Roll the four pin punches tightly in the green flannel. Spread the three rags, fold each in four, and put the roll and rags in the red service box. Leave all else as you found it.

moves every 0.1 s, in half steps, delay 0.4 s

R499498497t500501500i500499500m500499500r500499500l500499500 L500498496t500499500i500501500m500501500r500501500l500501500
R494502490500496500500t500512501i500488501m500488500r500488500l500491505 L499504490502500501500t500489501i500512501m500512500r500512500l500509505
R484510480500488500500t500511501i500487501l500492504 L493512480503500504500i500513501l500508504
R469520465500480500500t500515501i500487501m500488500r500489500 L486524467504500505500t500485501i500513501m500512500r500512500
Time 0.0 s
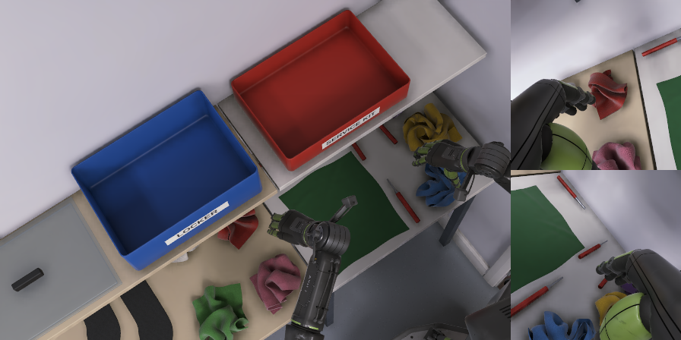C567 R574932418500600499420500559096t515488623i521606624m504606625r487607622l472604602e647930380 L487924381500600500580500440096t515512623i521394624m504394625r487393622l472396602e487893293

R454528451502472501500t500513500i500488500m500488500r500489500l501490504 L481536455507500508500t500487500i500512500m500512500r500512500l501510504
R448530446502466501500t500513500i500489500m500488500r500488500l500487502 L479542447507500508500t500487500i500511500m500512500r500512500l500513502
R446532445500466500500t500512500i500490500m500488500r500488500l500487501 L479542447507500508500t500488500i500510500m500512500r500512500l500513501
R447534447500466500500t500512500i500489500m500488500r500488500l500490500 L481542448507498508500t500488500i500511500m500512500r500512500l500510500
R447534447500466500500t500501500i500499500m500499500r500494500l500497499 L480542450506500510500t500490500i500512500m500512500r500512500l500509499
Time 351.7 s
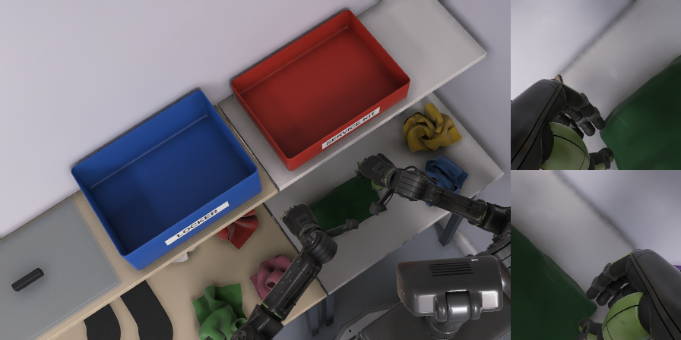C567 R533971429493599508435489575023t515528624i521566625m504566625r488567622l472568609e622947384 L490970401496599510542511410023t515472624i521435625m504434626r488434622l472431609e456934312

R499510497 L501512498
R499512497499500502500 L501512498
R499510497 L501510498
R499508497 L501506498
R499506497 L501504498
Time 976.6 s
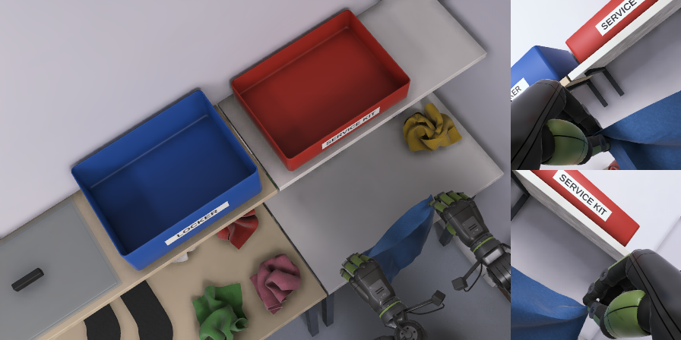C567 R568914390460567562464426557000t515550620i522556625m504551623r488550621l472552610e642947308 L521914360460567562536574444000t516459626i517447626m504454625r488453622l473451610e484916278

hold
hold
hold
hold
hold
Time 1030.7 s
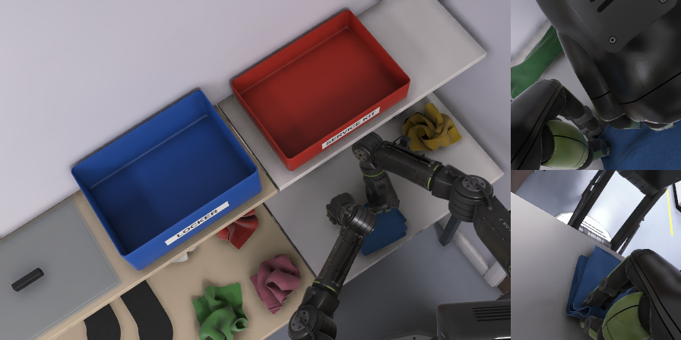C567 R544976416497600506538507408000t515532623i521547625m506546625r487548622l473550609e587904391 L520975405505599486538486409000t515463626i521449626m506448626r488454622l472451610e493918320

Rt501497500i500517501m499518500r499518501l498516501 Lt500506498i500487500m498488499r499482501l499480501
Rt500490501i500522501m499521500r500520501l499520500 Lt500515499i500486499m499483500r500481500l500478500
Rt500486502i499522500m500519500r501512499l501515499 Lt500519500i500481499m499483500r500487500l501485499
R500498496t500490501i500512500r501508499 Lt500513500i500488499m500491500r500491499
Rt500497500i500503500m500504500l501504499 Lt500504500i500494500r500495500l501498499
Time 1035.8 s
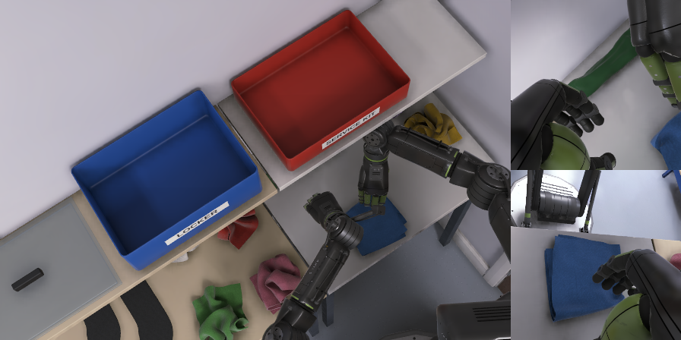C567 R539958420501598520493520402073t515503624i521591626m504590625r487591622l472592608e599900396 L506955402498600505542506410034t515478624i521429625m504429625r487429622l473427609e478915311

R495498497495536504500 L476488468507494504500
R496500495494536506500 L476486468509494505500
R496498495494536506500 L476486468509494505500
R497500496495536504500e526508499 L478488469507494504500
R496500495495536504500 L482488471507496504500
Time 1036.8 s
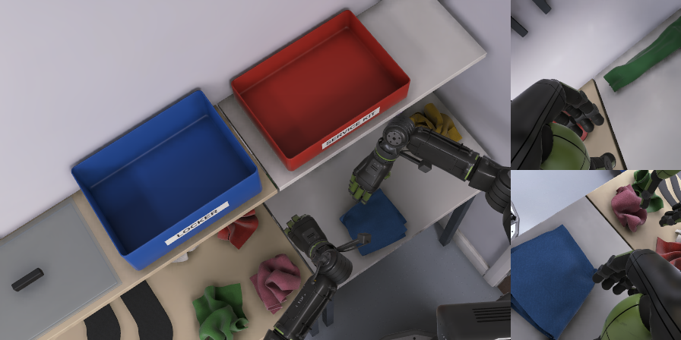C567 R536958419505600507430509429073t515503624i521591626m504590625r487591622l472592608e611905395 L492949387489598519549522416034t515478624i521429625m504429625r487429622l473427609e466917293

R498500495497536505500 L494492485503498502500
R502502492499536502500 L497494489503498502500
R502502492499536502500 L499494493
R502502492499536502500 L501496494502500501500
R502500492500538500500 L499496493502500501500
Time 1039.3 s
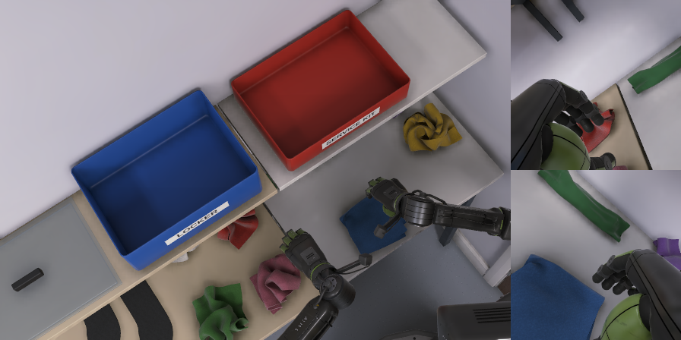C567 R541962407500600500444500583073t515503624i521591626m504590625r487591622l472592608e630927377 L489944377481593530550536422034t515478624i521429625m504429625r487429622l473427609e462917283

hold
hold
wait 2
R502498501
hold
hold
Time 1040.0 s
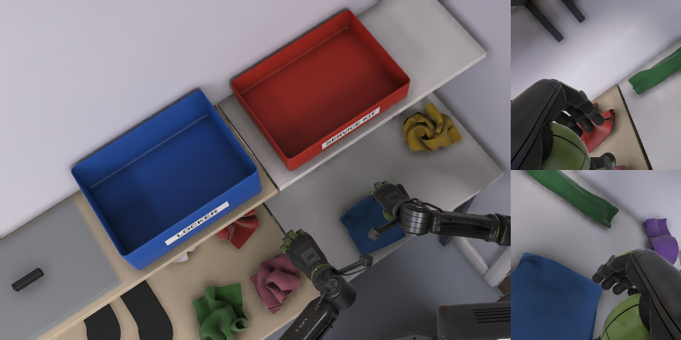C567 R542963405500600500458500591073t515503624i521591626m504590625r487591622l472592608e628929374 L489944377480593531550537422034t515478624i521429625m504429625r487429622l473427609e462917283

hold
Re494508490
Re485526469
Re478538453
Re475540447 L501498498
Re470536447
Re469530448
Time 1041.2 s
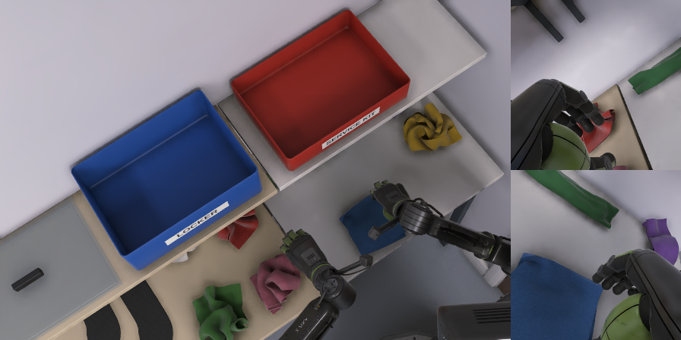C567 R542963405500600500458500591073t515503624i521591626m504590625r487591622l472592608e621940360 L489943377480593531550537422034t515478624i521429625m504429625r487429622l473427609e462917283

R501504498
R501514498
R501526498
R503534499
R503536499
R503534499
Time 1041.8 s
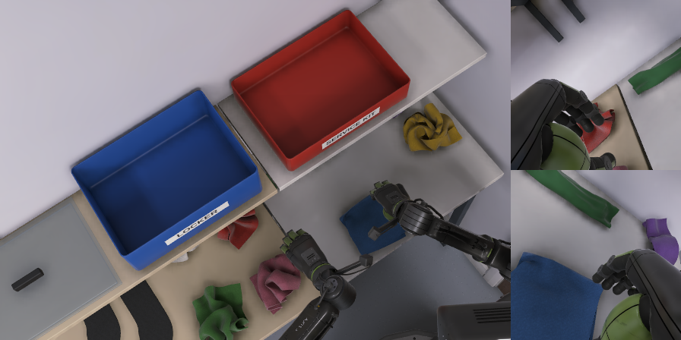C567 R542964405500600500458500591073t515503624i521591626m504590625r487591622l472592608e621940359 L489943377480593531550537422034t515478624i521429625m504429625r487429622l473427609e462917283

R501528498
R501520498
hold
R501500498
hold
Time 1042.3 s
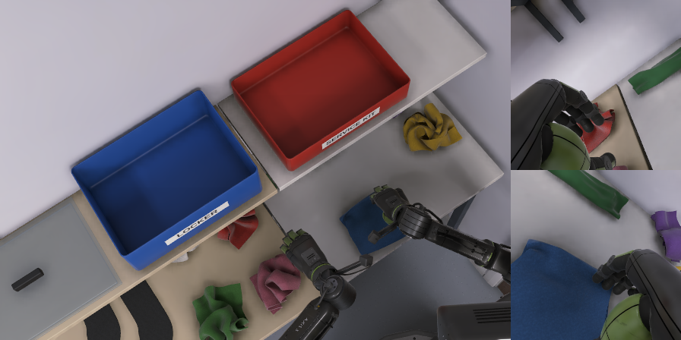C567 R542973405500600500458500591073t515503624i521591626m504590625r487591622l472592608e623941356 L489943377480593531550537422034t515478624i521429625m504429625r487429622l473427609e462917283

hold
R501500498
hold
R501500498
R501500498
R501502498
R501502498
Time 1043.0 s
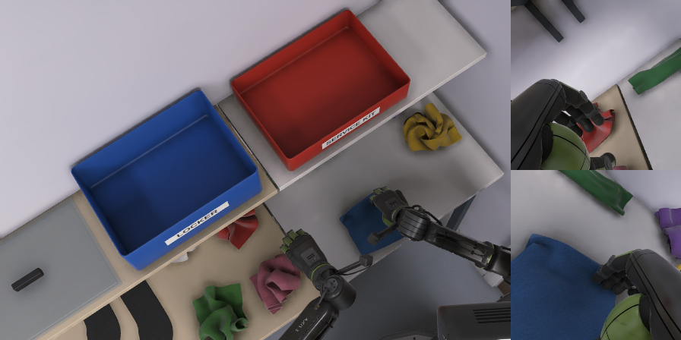C567 R542976405500600500458500591073t515503624i521591626m504590625r487591622l472592608e623942355 L489943377480593531550537422034t515478624i521429625m504429625r487429622l473427609e462917283

hold
R500500500
hold
R501498498
hold
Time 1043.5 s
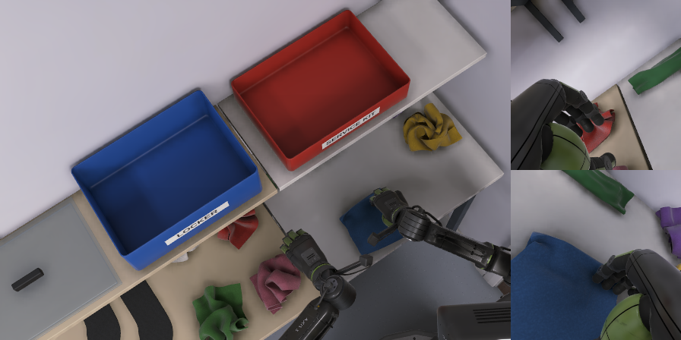C567 R542977405500600500458500591073t515503624i521591626m504590625r487591622l472592608e623942355 L489943377480593531550537422034t515478624i521429625m504429625r487429622l473427609e462917283

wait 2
Re491506491
Re481514473
Re472516459
Re471514458
hold
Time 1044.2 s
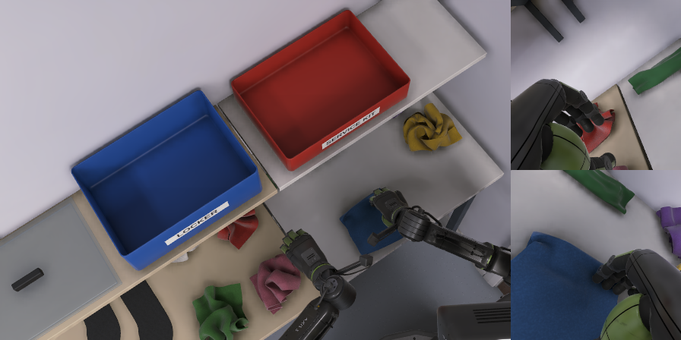C567 R542977405500600500458500591073t515503624i521591626m504590625r487591622l472592608e623942355 L489943377480593531550537422034t515478624i521429625m504429625r487429622l473427609e462917283

hold
hold
hold
R501500498
R501502498
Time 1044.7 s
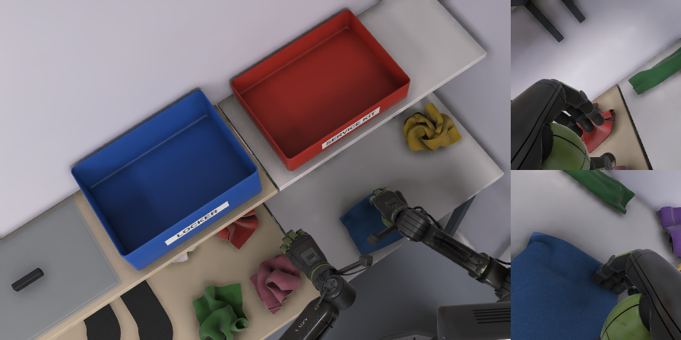C567 R542977405500600500458500591073t515503624i521591626m504590625r487591622l472592608e618945346 L489943377480593531550537422034t515478624i521429625m504429625r487429622l473427609e462917283

hold
R503502499
hold
R501500498
hold
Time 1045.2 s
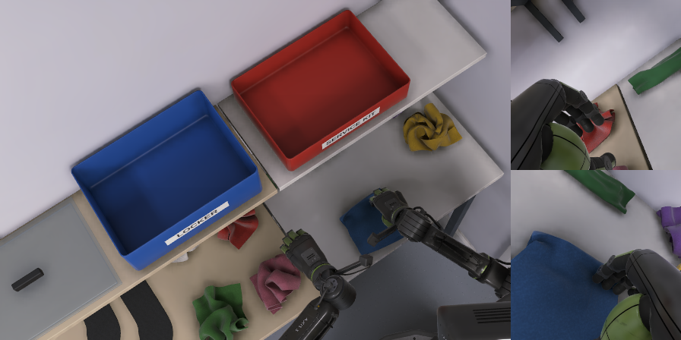C567 R542978405500600500458500591073t515503624i521591626m504590625r487591622l472592608e618945346 L489944377480593531550537422034t515478624i521429625m504429625r487429622l473427609e462917283

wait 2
R504500500
R511500504m500501500
R520502509
R529500514
R535500520t500500501
R537502521500498500500
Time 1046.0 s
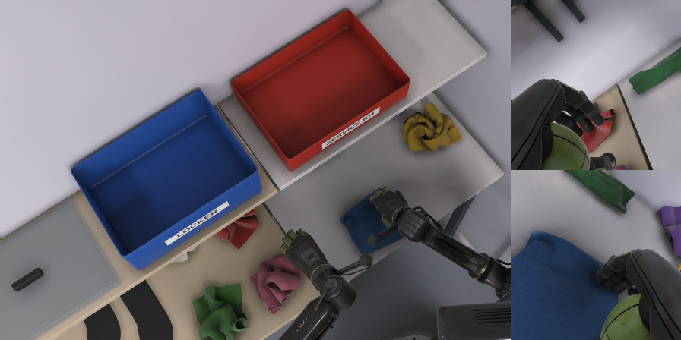C567 R542978405500600500458500591073t515503624i521591626m504591625r487591622l472592608e618945346 L489943377480593531550537422034t515478624i521429625m504429625r487429622l473427609e462917283

R538502519
R536502518t500499500i500501500r500499500
R538500519t500506500i500497500m500498500r500495500l500496501
R538500519501498498500t500515500i500492500m500496500
R538500519t500524499i500488500m500493500
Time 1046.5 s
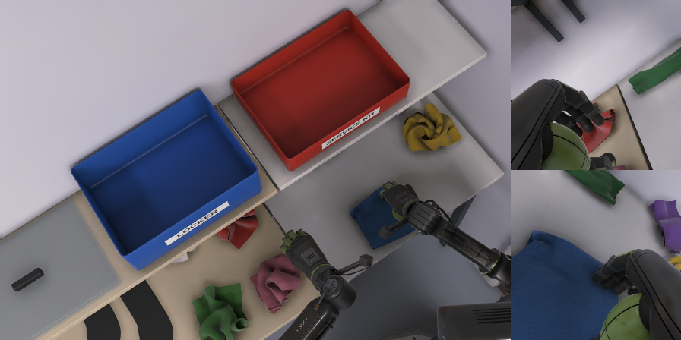C567 R550978410500600500457500590073t516502625i521591626m504591625r487591622l472592608e624944348 L489943377480593531550537422034t515478624i521429625m504429625r487429622l473427609e462917283

R536500518500498500500t500518499m500493500r500496500l500499499
R536502518t499509498i500493499m500492499r500492500l499495499
R535502520t499503499i500493500m500490500r500487500l499491499
R535500520500498500500t499499500i500494500r500488500l499490498
R538500519t499498500i500497500
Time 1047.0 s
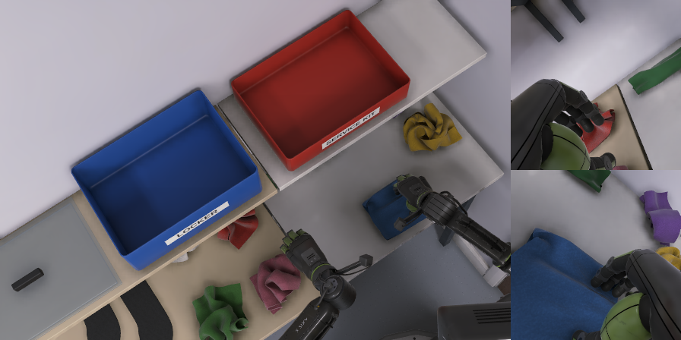C567 R560978415500600500456500590051t516518625i521582626m504586625r487586622l473585610e631942350 L489943377480593531550537422034t515478624i521429625m504429625r487429622l473427609e462917283

R536500518i500498500m500496500r500494500l500495500
R536500518
R536500518500498500500
R536500518t499499501r500498500l500498500
R535500520
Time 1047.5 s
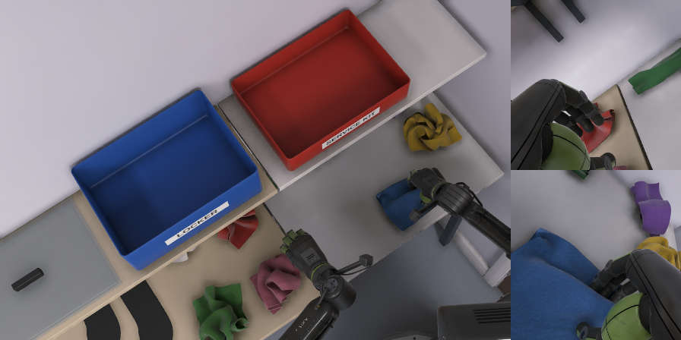C567 R569978421500600500455500589037t516523624i521574625m504575625r487572622l472573609e638940352 L489943377480593531550537422034t515478624i521429625m504429625r487429622l473427609e462917283

R533500519500498500500
R534500517i500499500m500499500r500499500l500499500
R534502517
R536500518r500499500l500499500
R536500518500498500500m500499501l500499500
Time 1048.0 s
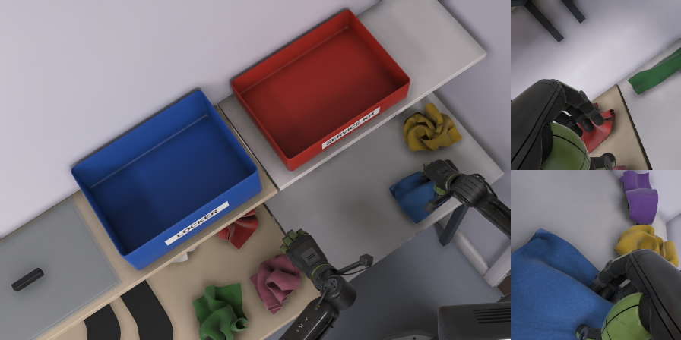C567 R578978426500600500454500589037t515521624i521572625m504573625r487568622l472570609e645936353 L489943377480593531550537422034t515478624i521429625m504429625r487429622l473427609e462917283

R534500517r500499500
R525500512t500501500m500499500
R517502507i500499500m500499500r500499500l500499500
hold
R503500499
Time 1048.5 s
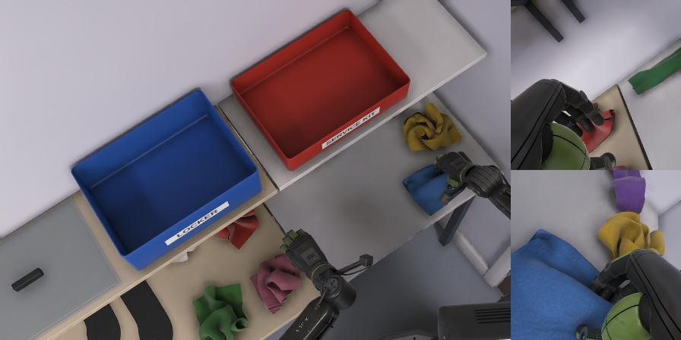C567 R588978432500600500453500588036t515521624i521571625m504572625r487567622l472569609e651933355 L489943377480593531550537422034t515478624i521429625m504429625r487429622l473427609e462917283

Rt499501500m500499500l500499500
hold
Rt499500500i500501500m499500500r500501500l500501500
Rt499493501i500508501m499508501r500509501l500507501
Rt499485500i500517500m500517500r500518501l499521500
Rt499481500i500519500m500519500r500522500l500523498
Rt500483499i500515499m500517499r500517499l501516498
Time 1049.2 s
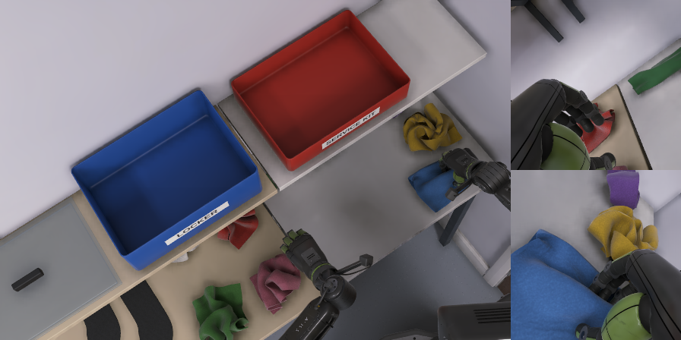C567 R591978434500600500453500588034t516522625i521571625m504570625r487566622l472567609e653931356 L489943377480593531550537422034t515478624i521429625m504429625r487429622l473427609e462917283

Rt500487499i500507500m500512500r500511499
Ri500502500m500509500l500503499
Rt501495499
Ri500501500r500499500l499502499
Rt501509501i500497500m500497500r500495500l500497501
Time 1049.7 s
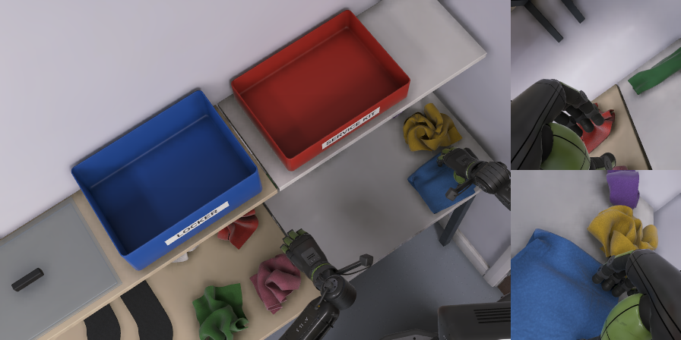C567 R591978434500600500453500588070t515505625i521590626m504589625r487587622l472591609e653931356 L489943377480593531550537422034t515478624i521429625m504429625r487429622l473427609e462917283

Rt500520501i500492500m500493500
Rt501527500i500488500m500491500
Rt500519499m500492500r500497500l499499500
R499500497t500509499i500493500m500492500r500493500l499494500
Ri500494499m500491500r500489500l499491499
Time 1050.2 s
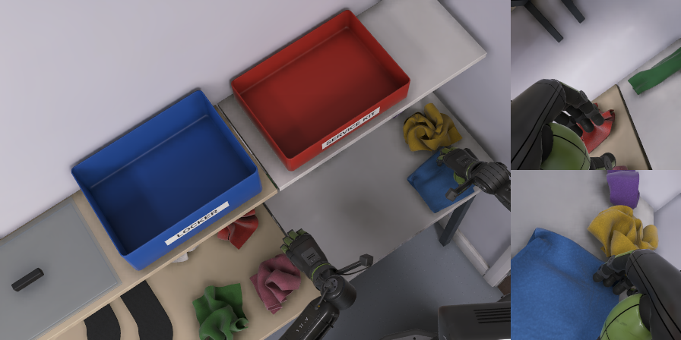C567 R591978434500600500453500588077t515501624i521591626m504594625r487589622l473589609e653931356 L489943377480593531550537422034t515478624i521429625m504429625r487429622l473427609e462917283

Rt500499500m500492500r500489500l500491499
Ri500496500m500494500r500492500l500494499
Rt500498500m500496500r500494500l500496500
Rl500497500
Rm500497500r500497500l500497500
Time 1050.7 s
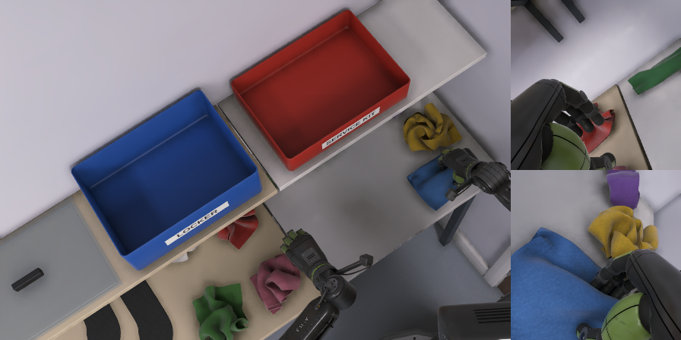C567 R591978434500600500453500588044t515522624i521579625m504583625r487581622l473581610e653931356 L489943377480593531550537422034t515478624i521429625m504429625r487429622l473427609e462917283

hold
hold
Rr500499500l500499500
hold
hold
R499490497
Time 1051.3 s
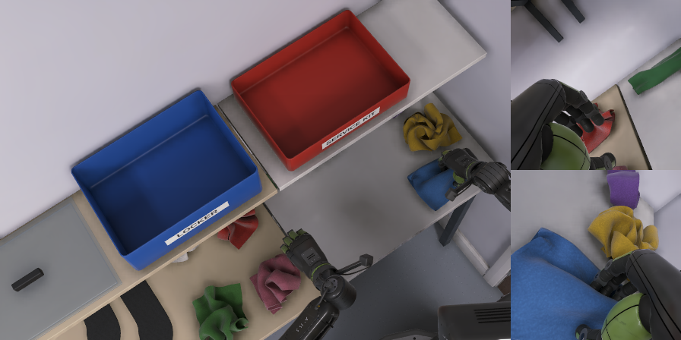C567 R591978434500600500453500588040t516520624i521575625m504576625r487571622l473573609e653931356 L489943377480593531550537422034t515478624i521429625m504429625r487429622l473427609e462917283

R497478496501498498500
R496466500i500499500
R491458500l500499500
R482454499502498501500t499488501i500511500m500511501r500512500l500516500
R472454500t499482501i500517500m500517501r500521500l500520499
R461456501502496501500t500484500
R451456502503496504500r500512499
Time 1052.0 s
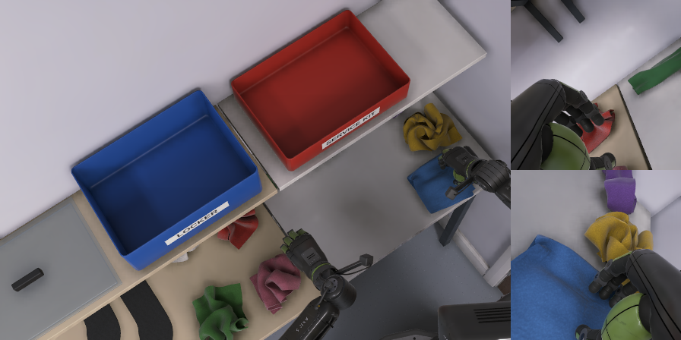C567 R590975434501600500452500588040t516520624i521575625m504575625r487570622l473572609e653930357 L489943377480593531550537422034t515478624i521429625m504429625r487429622l473427609e462917283

R443458503503496504500l500503499
R438458504503496502500r500502500
R438456504505494503500
R442458502
R453466501503496502500
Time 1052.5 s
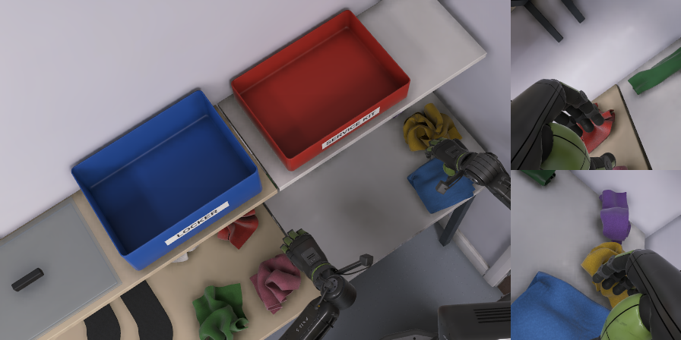C567 R580962435499600502450498586073t515503624i521591625m504592626r487591621l473592608e649930362 L489943377480593531550537422034t515478624i521429625m504429625r487429622l473427609e462917283

R465476501
R482486499
hold
hold
hold
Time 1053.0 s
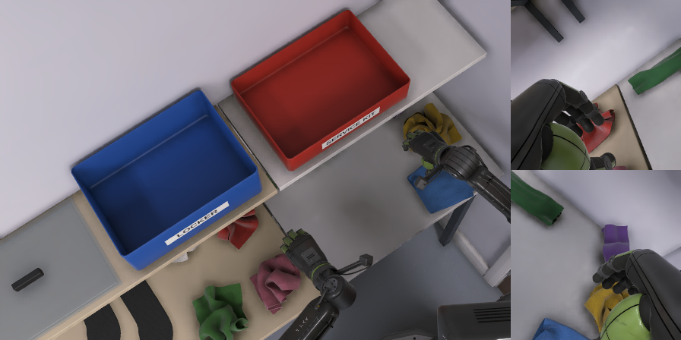C567 R565952436497600505446494584074t515502624i521591625m504592626r487593622l472594608e638930370 L489943377480593531550537422034t515478624i521429625m504429625r487429622l473427609e462917283

R511498501502506501500t500513500i500488500m500488500r500488500l500489502
R519500506502514501500
R529502509500520500500t500512500i500488500m500488500r500488500l500488501
R537502512500526500500t500510500i500488500m500488500r500488500l500490500
R541504514500528500500t500509500i500495500m500494500r500490500l500490500
R540502515500528500500t500508500i500495500m500494500r500495500l500497500
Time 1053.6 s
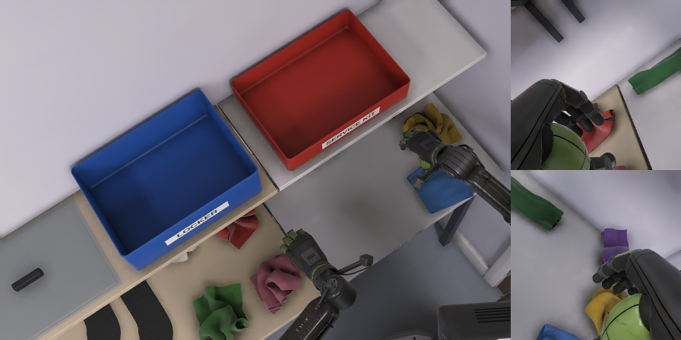C567 R564951437497600506448493585070t515504624i521589625m504590626r487590622l473591608e636930370 L489943377480593531550537422034t515478624i521429625m504429625r487429622l473427609e462917283

R541502516500530500500t500502500i500497500m500496500r500497500l500497500
R542504515500530500500t500499500i500499500m500498500
R541504514501528498500t500507499i500494499m500496499
R541502514501528498500t499500500i500499500m500499500
R540502515502530501500t500508499i500495499m500497499
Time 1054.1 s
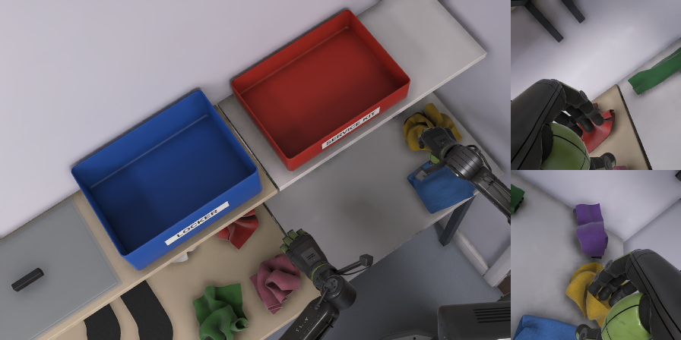C567 R573952440498600506466493594038t515521624i521573625m504574626r487572622l473574610e637931368 L489943377480593531550537422034t515478624i521429625m504429625r487429622l473427609e462917283

R538504514502528501500t500498500i500501500m500501500
R531502510500522500500
R524500506500516500500
R512498502
hold
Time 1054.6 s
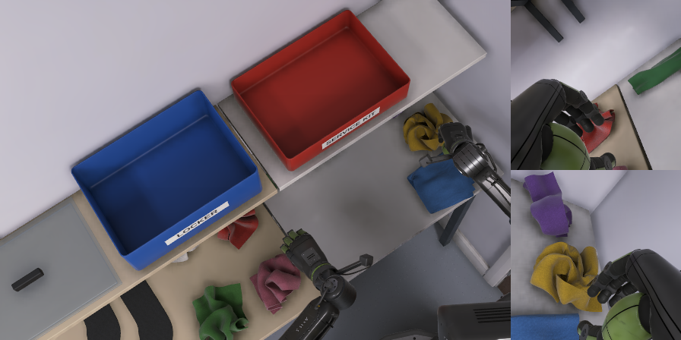C567 R585954446500600507497493600029t515525624i521569625m504569625r487571622l473573610e637933366 L489943377480593531550537422034t515478624i521429625m504429625r487429622l473427609e462917283

hold
hold
R501496498500502500500
R497498505500498500500t500498500i500503500m500502500r500502500l500502500
R488502516498492499500
R479508529497486498500
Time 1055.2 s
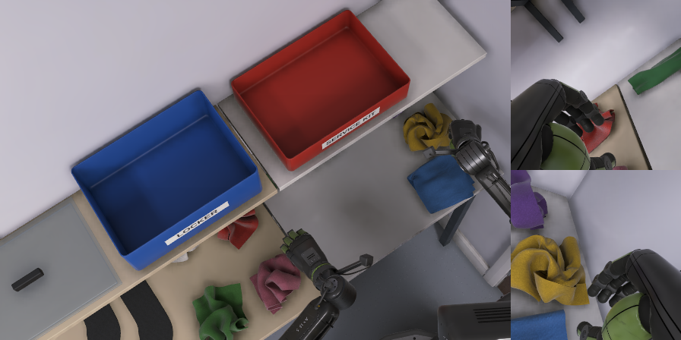C567 R591955448500600507509493599031t515524624i521569625m504570625r487571622l473573610e637933366 L489943377480593531550537422034t515478624i521429625m504429625r487429622l473427609e462917283

R470512545496480500500
R466514552496476500500
R466514552496474500500
R467518550496474500500
R469522547496476500500
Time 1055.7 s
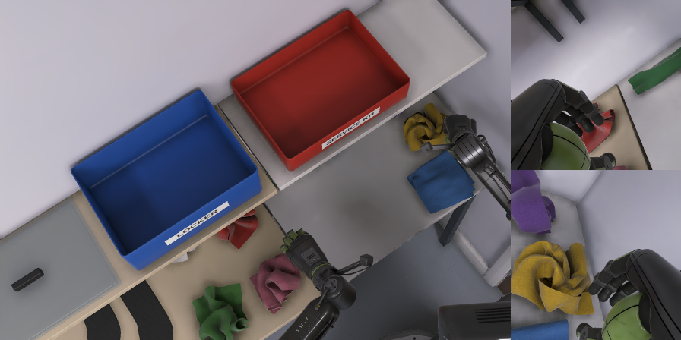C567 R587957453501600505501495600035t515522624i521572625m504572625r487573622l473574610e635932369 L489943377480593531550537422034t515478624i521429625m504429625r487429622l473427609e462917283

R473526540497478501500
R478530531500480500500
R484532521502486501500
R491530511502492501500
R495528504
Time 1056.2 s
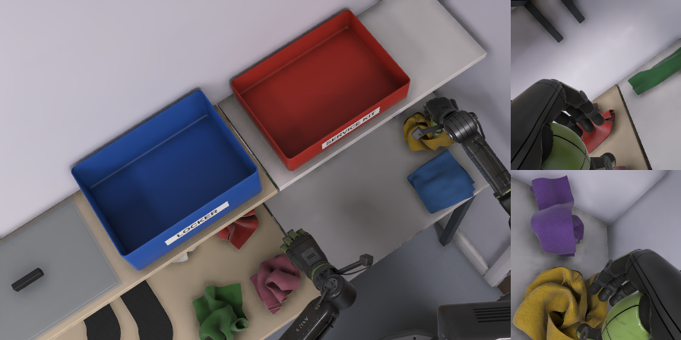C567 R579963467501600500478500598035t515522624i521572625m504572625r487573622l473575610e626925379 L489943377480593531550537422034t515478624i521429625m504429625r487429622l473427609e462917283

R497526501500498500500
R499522497
R499514497
R502508497
R501502498
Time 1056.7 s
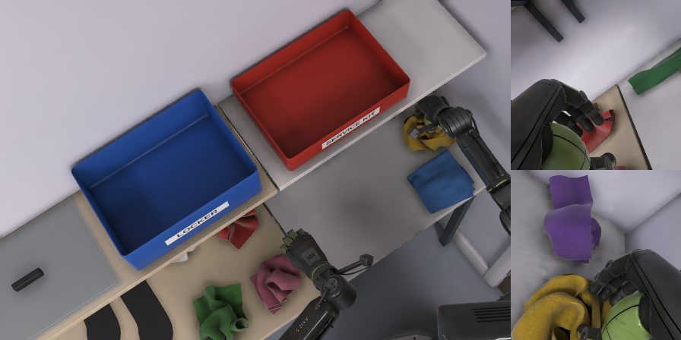C567 R575972472501600500469500595035t515522624i521572625m504572625r487573622l473575610e621923383 L489943377480593531550537422034t515478624i521429625m504429625r487429622l473427609e462917283

hold
R499496497
hold
hold
hold
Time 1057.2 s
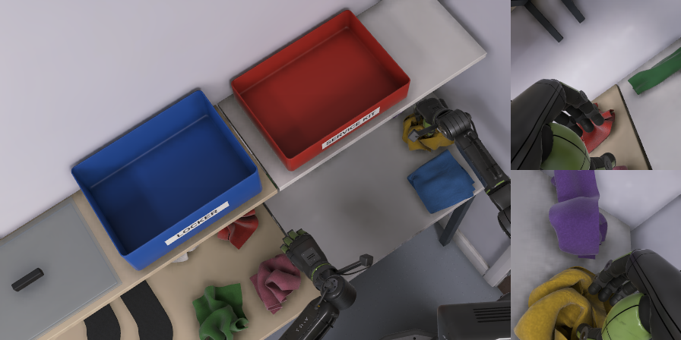C567 R576975472501600499469501595035t515522624i521572625m504572625r487573622l473575610e620923382 L489943377480593531550537422034t515478624i521429625m504429625r487429622l473427609e462917283

hold
R501498498
hold
R499498497
hold
hold
R499500497
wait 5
